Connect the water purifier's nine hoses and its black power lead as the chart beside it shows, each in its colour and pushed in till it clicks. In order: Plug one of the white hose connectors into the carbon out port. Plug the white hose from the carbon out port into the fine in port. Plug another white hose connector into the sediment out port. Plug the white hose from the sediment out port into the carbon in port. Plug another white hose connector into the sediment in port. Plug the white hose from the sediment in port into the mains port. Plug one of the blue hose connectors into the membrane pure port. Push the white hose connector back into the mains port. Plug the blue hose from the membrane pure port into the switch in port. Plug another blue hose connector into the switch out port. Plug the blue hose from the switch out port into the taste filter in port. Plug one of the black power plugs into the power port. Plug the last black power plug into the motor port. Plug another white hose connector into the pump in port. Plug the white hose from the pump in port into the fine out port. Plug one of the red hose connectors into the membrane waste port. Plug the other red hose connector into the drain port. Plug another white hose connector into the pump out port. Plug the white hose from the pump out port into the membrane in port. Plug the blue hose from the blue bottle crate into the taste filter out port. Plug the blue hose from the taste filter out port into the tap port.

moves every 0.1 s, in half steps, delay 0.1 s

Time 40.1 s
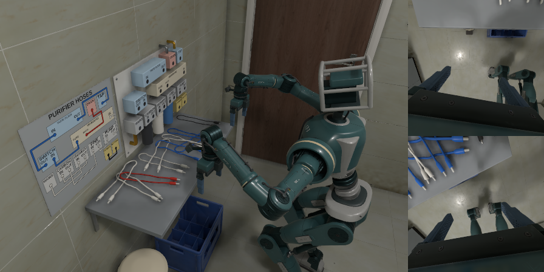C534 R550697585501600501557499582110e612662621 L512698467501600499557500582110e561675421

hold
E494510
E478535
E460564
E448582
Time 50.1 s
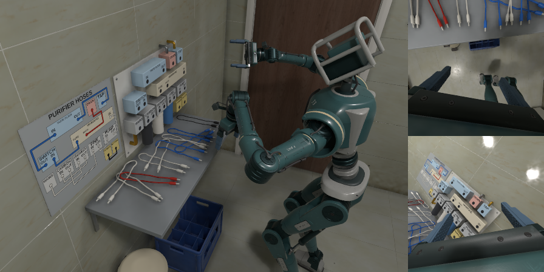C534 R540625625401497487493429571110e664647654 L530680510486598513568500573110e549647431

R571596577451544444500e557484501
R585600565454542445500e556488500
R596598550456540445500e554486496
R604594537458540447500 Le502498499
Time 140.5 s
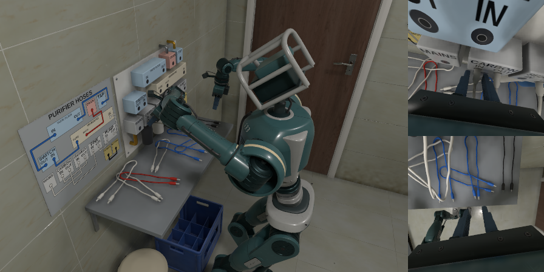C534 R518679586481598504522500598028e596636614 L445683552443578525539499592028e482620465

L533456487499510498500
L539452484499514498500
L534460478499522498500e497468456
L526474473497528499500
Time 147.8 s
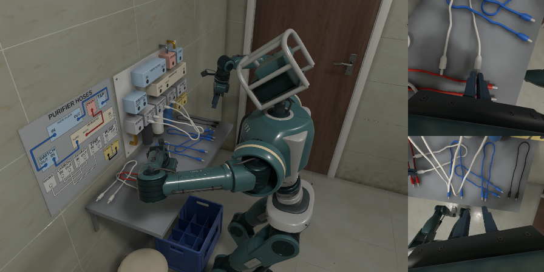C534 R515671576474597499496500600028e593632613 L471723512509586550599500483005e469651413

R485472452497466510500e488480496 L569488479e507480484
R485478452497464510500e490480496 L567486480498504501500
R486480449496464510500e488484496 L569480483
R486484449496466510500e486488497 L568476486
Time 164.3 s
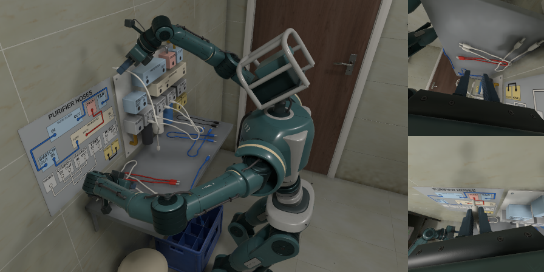C534 R432598502426567507509499600013e527603529 L438696463528567569407500538028e484646383

hold
hold
hold
hold
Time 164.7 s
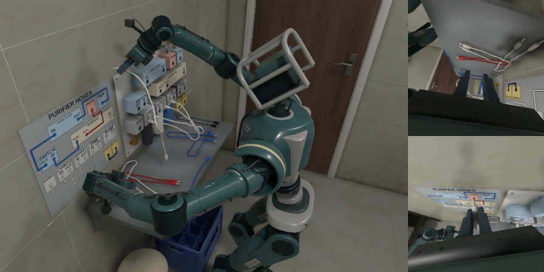C534 R432598502426567507509499600013e527603529 L438696463528567569407500538028e484646383

hold
hold
hold
hold
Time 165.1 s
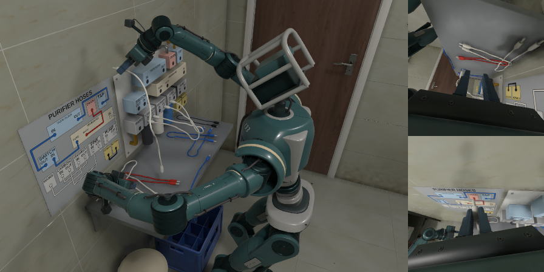C534 R432598502426567507509499600013e527603529 L438696463528567569407500538028e484646383

hold
hold
hold
hold
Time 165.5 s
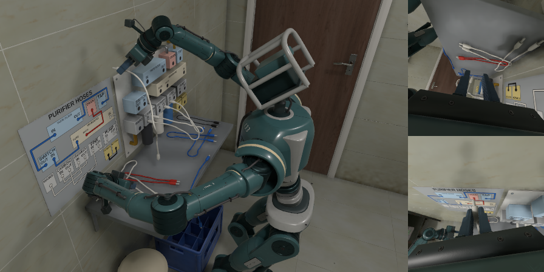C534 R432598502426567507509499600013e527603529 L438696463528567569407500538028e484646383

hold
hold
hold
hold
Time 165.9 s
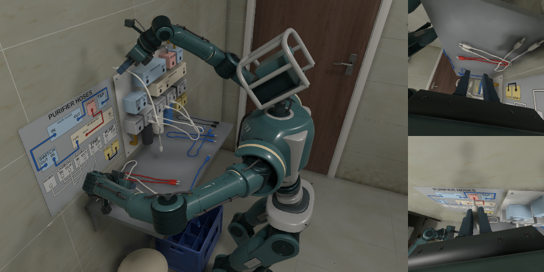C534 R432598502426567507509499600013e527603529 L438696463528567569407500538028e484646383

hold
hold
hold
hold
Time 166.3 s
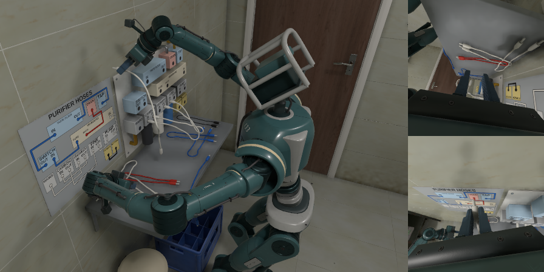C534 R432598502426567507509499600013e527603529 L438696463528567569407500538028e484646383

hold
hold
hold
hold
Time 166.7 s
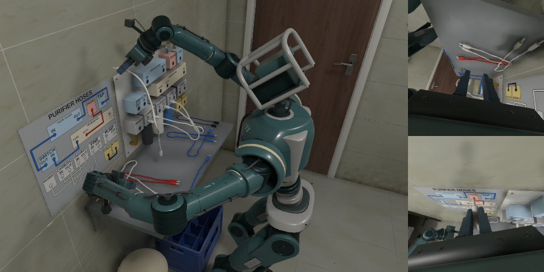C534 R432598502426567507509499600013e527603529 L438696463528567569407500538028e484646383

hold
hold
hold
hold
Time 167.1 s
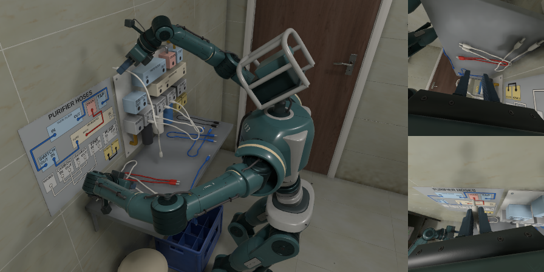C534 R432598502426567507509499600013e527603529 L438696463528567569407500538028e484646383

hold
hold
hold
hold
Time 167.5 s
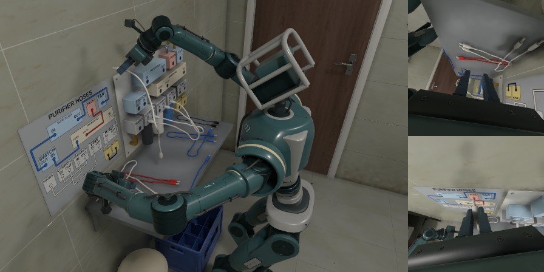C534 R432598502426567507509499600013e527603529 L438696463528567569407500538028e484646383

hold
hold
hold
hold
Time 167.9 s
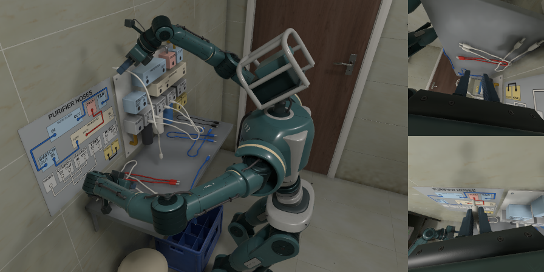C534 R432598502426567507509499600013e527603529 L438696463528567569407500538028e484646383

hold
hold
hold
hold
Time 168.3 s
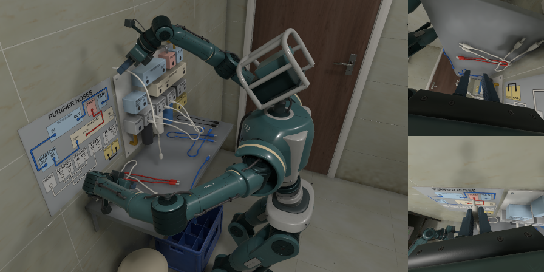C534 R432598502426567507509499600013e527603529 L438696463528567569407500538028e484646383

hold
hold
hold
hold
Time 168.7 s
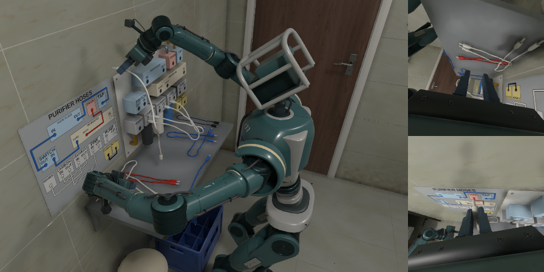C534 R432598502426567507509499600013e527603529 L438696463528567569407500538028e484646383

hold
hold
hold
hold
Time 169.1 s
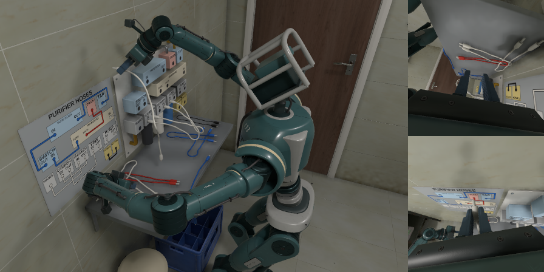C534 R432598502426567507509499600013e527603529 L438696463528567569407500538028e484646383

hold
hold
hold
hold
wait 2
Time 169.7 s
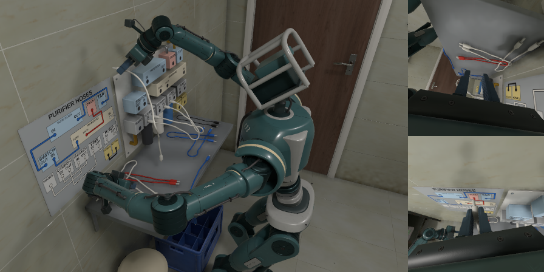C534 R432598502426567507509499600013e527603529 L438696463528567569407500538028e484646383

L505506517504506500500
L511512539510510503500
L515520559516514502500
L518522572520518501500e473536535
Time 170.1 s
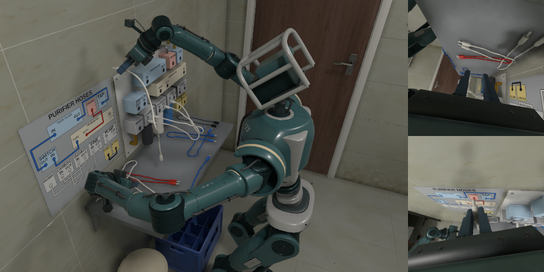C534 R431598502426567507509499600013e527603528 L440698468531564570409497542028e482647385

L521526586522522500500e470558549
L524528594523524499500e471570557
L527528590523524499500e475572562
L529520579521520498500e482562557
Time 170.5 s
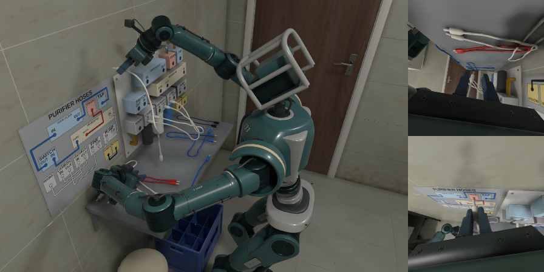C534 R431598501426567507509499600013e527603528 L445704489545550574419488557028e475662399

L528510560514512499500e490542539
L524500538508506499500e497524519
L517496521e497514510
L509496512502502499500e501510504
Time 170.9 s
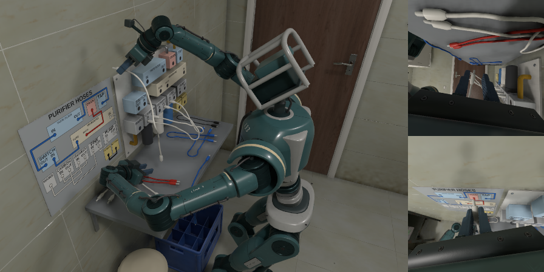C534 R432598502426567507509499600013e527603528 L450705499551544574423485562028e474668404

L504498505
L501500502
hold
hold
L510496509499498503500
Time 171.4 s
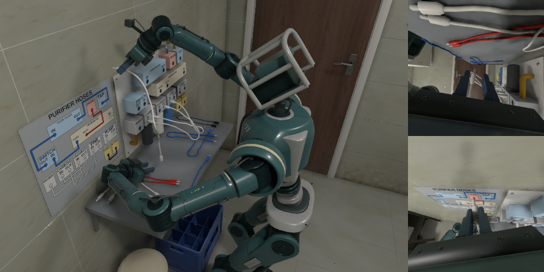C534 R432598502426567507509499600013e527603528 L451705500551544574423485562028e474669405

L521492520497498503500
L529490529496498506500
L530490533496498506500
L526490528497500503500
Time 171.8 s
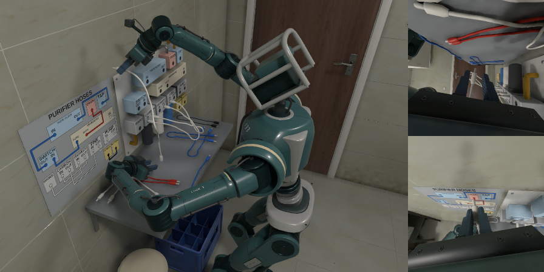C534 R431598502426567507509499600013e527603528 L455703504548547574423483561028e473668404

L522494522
L512496514498500501500
L506498509
hold
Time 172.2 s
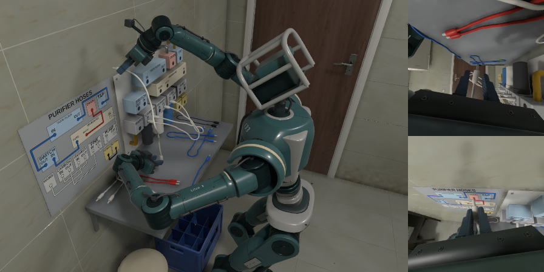C534 R431598502426567507509499600013e527603528 L459702508548549573423484562028e473667405

hold
hold
L507498508501498502500
L514498514500498504500
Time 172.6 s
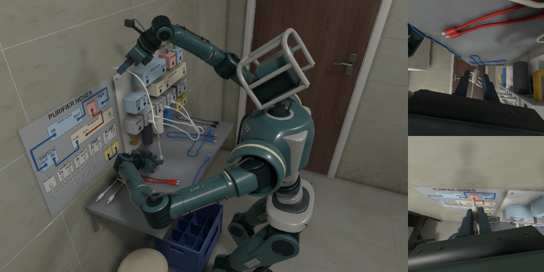C534 R431598502426567507509499600013e527603528 L460702509547549573423483561028e473667405

L517498515
L511498513
L506498509
hold
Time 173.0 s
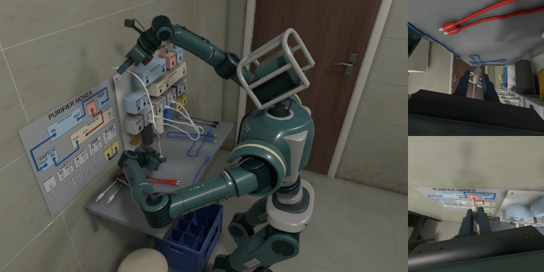C534 R431598502426567507509499600013e527603528 L462701512546550573423482561028e473667406

L500500500
L500500500500500500472
hold
hold
